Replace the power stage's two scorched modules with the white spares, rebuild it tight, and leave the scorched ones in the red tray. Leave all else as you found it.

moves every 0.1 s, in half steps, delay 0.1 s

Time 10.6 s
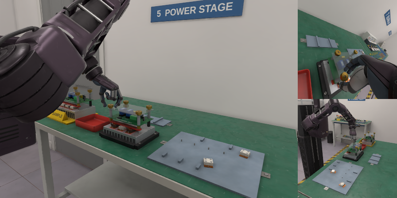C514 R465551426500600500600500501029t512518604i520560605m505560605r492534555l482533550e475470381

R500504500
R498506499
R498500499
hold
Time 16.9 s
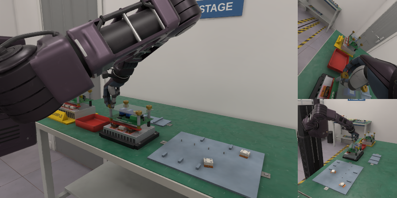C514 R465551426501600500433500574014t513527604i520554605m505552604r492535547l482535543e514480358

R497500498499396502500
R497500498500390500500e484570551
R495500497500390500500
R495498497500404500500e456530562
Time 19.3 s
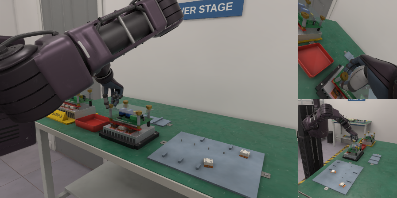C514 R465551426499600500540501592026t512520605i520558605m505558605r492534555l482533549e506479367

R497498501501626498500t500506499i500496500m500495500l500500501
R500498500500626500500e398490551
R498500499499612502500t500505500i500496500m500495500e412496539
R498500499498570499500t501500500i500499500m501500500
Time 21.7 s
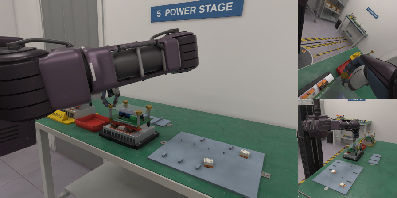C514 R465551426500600500401500515013t512527604i520554605m504552605r491535547l482535542e518501364

R497500498500444500500
hold
hold
Rt501517494r500501500
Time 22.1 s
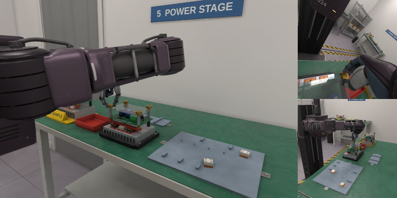C514 R465551426499600500402499480013t511527604i520553605m504552605r491535547l482535542e511503372

hold
hold
Rt502516494i499491497m501493497e503516499
Rt501512496i499493498m500495498e504530500
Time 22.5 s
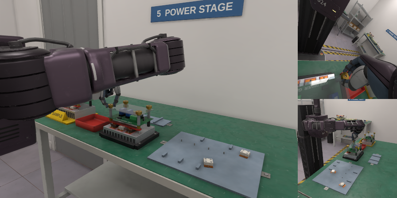C514 R465551426500600500402500480013t510527604i520553605m504552605r491536547l482535542e511503373

R498500499500498500500t500504499i500498499m500498499
R498500499501504498500t500499500i500501500m499501500
R498500499501542498500t500497500i500503500m500503500
R498500499501588498500t500496500i500505500m500504500
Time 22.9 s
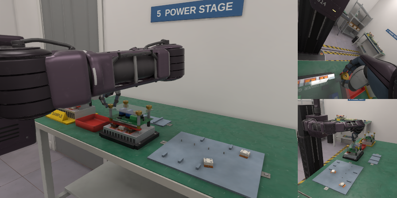C514 R465551426500600500402500482017t510525604i520554605m504554605r491536547l482535542e512507373

R501498498502618501500i500504500e548456426
R498498499502620501500i500501500
R496496500502608501500t501498500m500501500r500499501l500500501
R496496500502594501500t501499500
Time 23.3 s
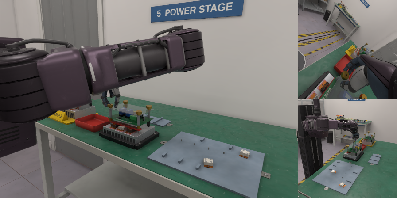C514 R465551426501600500416501554023t510521604i520558605m505557605r491536547l482535542e520500361

R496498500501584503500t501499500r500500503l500499503
R497500498499582502500t501500500i500501500r500499504l501498505e473430498
R497500498499582502500m501501500r500499503l500499503e486476508
R497498501500586500500r500498503e494508518
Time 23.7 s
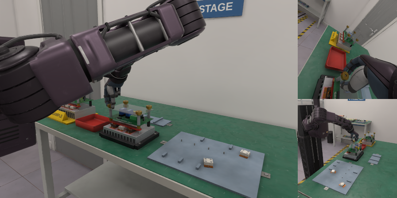C514 R465551426501600500452501588024t511521604i520557605m505557605r491535550l482534546e517484357

R499498502502600501500t501500500r500499504l500500501
R498498503503614499500r500499503e451482555
R495498501503622499500l501500501e418452568
R495498501500626500500r500500501l500500501e380422569
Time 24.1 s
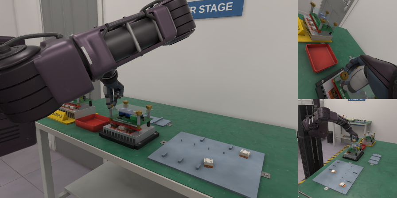C514 R465551425500600500515501599025t512521604i520558605m505558605r492533555l482533548e513484363

R497498501500626500500l500500501e353408560
R500498500501626498500t500504500i500496500m500496500l500499502e363440554
R500498500501626498500
R498500499498618499500t500504500m500496500e409500544
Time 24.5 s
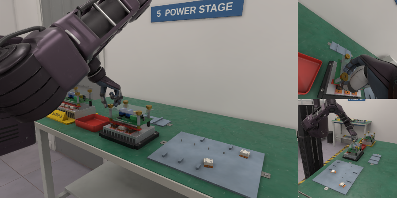C514 R465551426500600501583500555023t513521604i520557605m505558605r492533556l482533549e488470375

R497500501497580501500t500499500i500496500m500496500
R497498501500530500500t501503499i499500500m500499500
R500500500500464500500t502510497i499498499m500497498r500501498l501501499e531504491
R501500498500412500500t502515496i499496498m499495497r500500497l501501498
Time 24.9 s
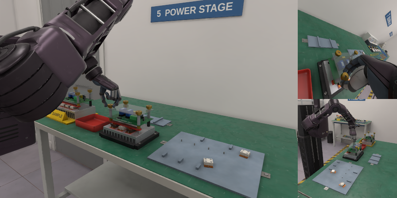C514 R465551426500600500600500505018t512523604i519554605m505553605r492533556l482532550e477470381

R500500500500384500500i500495499e571486454
R500498500500376500500t501516495i500494498m500496498r500500498l501500498
R500498500500374500500t500517494i499493498m500495498r500500498l500500498e609522441
R500500500500374500500t500518494r500500498
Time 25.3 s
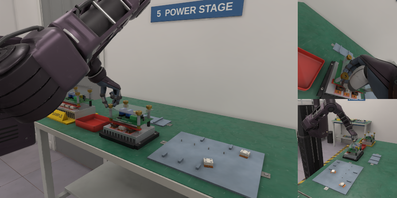C514 R465551426500600500577500564015t513525604i520553605m505552604r492534553l482533548e489469374

R500500500500376500500t500518494i499491497m500493498r500500498l500500498
R500498500500378500500r500500498
R500500500500394500500r500500498l500501498
R498500499502412501500e522502471
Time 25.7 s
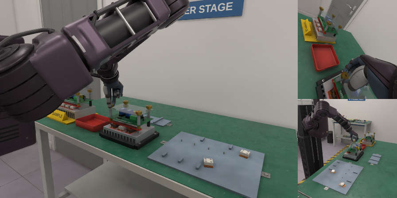C514 R465551426500600499495501600014t513526604i520553605m505552604r492533550l482533545e508475362

R498500499500424500500e516508484
R499498502500426500500i498490497m500492497r500501499l500501498
R499500502500424500500
R499500502502426501500
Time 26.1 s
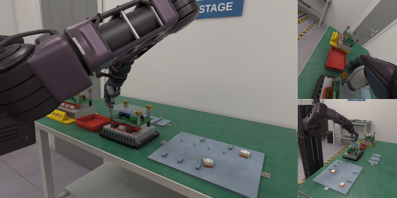C514 R465551426501600499446501584014t513526604i520553605m505552604r492534548l482535543e513478358

R498500499500418500500t500516494m499493497r500501499
R498500499500400500500t500517494m499492497
R498500499500384500500e485580554
R498500499500376500500t500517494i499489497r499501499e460556572
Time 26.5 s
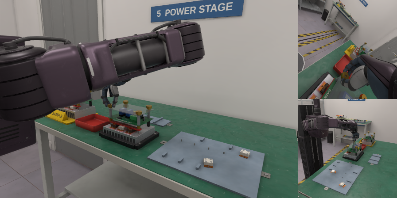C514 R465551426501600500412501548014t513527604i519554605m505552605r492535548l482535543e519497361

R497500498500392500500e450524568
R497500498500434500500
Re486518520
R499500497501494498500t500511497i499494498m500495498
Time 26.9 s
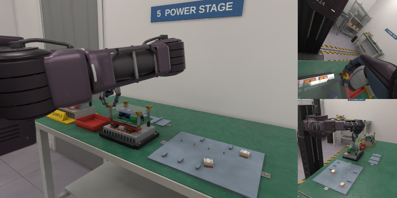C514 R465550426499600500402499482013t512526604i520553605m505552605r491536547l482535542e512504372

Rt500502500i500499500m500499500
R498500499501514498500t501499500i500502500m500502500
R498500499501558498500t501497500i500504500m500504500
R500500500500600500500i500504500
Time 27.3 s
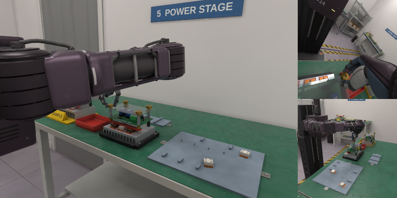C514 R465550426500600500401500486017t512524604i520554605m505554605r491536547l482535542e512506372

R499500497500620500500
R498498499502618501500t500499500i500501500e527432439
R496498500502604501500
R496496500502590501500t500499500m500501500r500500501l500500501
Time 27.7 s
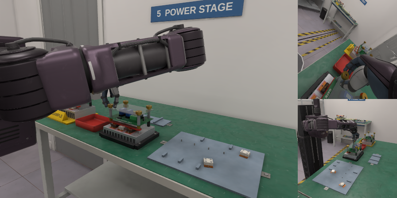C514 R465551426501600500419501558022t512522604i520558605m505556605r491536547l482535542e520499360

R497498498499584502500t500498500r501497503l501498504
R497498498499582502500i500501500m501501500r500498505l500499503e477444500
R497500498499582502500m501501500r500499503l501499505e489490510
R497498501502588501500t501499500r500500502
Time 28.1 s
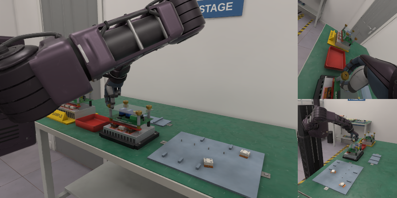C514 R465551425500600499463501593024t512521604i520558605m505557605r492533551l482534546e516484357

R498498503503604499500r500500502l501499503
R495498504503618499500e444478560
R494498503500624500500r500500502l500500501e410450570
R497498501500624500500r500500502l500500501e376418564
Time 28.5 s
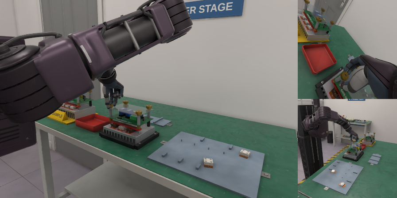C514 R465551426500600500532500595026t513520604i520558605m505558605r492533553l482533549e511483364

R500498500499624497500e357416557
R500498500501624498500t500504500i500496500m500495500r500500501
R498498499500626500500e399490549
R498500499500610500500t500504500i500495500m500495500e412496539
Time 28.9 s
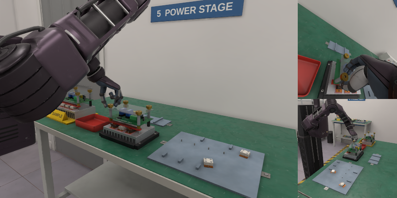C514 R465550426500600501591500541021t513522604i520556605m506556605r492533555l482533550e488470376

R497500501498568499500t500499500i500499500m499500500
R497500501498510499500t501506498i499498499m500498499l500500499
R501500498499446502500t502513496i499495498m500495497r500500498l500500498e549508485
R501498498500402500500t501513496l501500498e568492464
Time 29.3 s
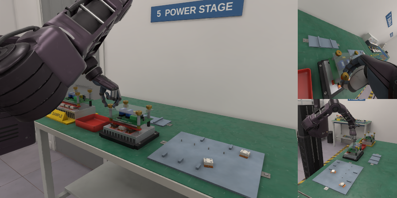C514 R465551426500600500600500504018t512523604i520554605m505554605r492533555l482533550e477470381

R501498498502380501500t501513496m500495498r500500497l501500498
R500498500500374500500t500515496i499495499l501500498
R500498500500374500500t500517495i499493498m499495498r500500498e613528439
R500498500500376500500m499494498r500500498l500500498
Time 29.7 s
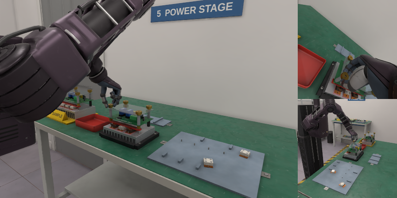C514 R465551426500600500572500569015t514525604i519553605m505552604r492533552l483533547e491469373

R500500500502374501500t500518494i499490497m500492497r500500498
R498500499500382500500r500500498l500500498e565518441
R498500499500400500500r500501498
R498500499500414500500
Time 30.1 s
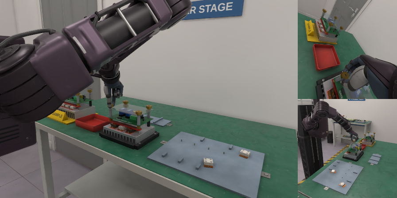C514 R465551426500600499491501600014t514526604i520554605m505552604r492533549l482533545e509476361

R497498501502424501500
R497498501502426501500
R497500501502426501500t500517494r500501499l500501499
R498500499500424500500t499512496i499492498m499494498
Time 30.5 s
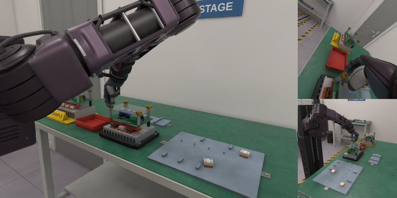C514 R465551426501600500443501582014t513526604i520553605m506552604r492534548l482533544e514479358

R498500499500412500500t499511497
R498500499500396500500t499513496i499491497r499501499l500501499
R498500499500380500500t500515495i499490497m500492497e478572557
R498500499500376500500t501517493i498489496m500491496e452536574
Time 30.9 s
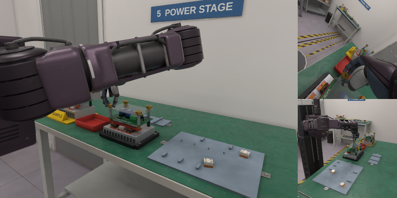C514 R465550426500600500406500533014t512526604i520553605m505552605r492535547l482534543e519498361

R497500498500404500500t501517494r500501500e452510562
R497500498500448500500
Rm500492497
R499498497t500512496i499493498m500495498
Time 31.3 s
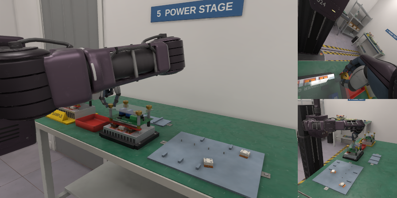C514 R465551426499600500402499480014t512526604i519553605m505551604r491536547l482535543e511503372

Rt501513496
Rt501516494i499491497m500493497
Rt502518494i499490497m500492497e503510499
Re504518498
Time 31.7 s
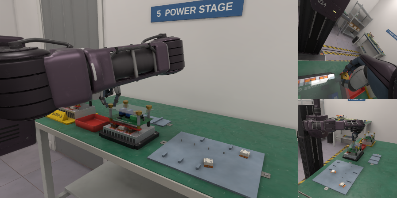C514 R465550426500600500402500480014t512526604i519553605m505552605r491536547l482535543e511503373

Rt501513496i499493498m500494498e503528502
R499500497500498500500t500504499i500498499m500498499
R498500499500508500500t500499500i500501500m500501500
R498500499501548498500t500497500i500503500m500503500
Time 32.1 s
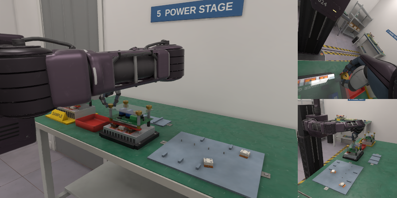C514 R465550426500600500402500479015t511525604i520554605m505553605r491536547l482535543e512507373

R498500499501592498500t500497500i500504500m500503500e546472439
R501500498501618498500
R499498497502620501500i500501500m500501500
R496496500502606501500e509418454
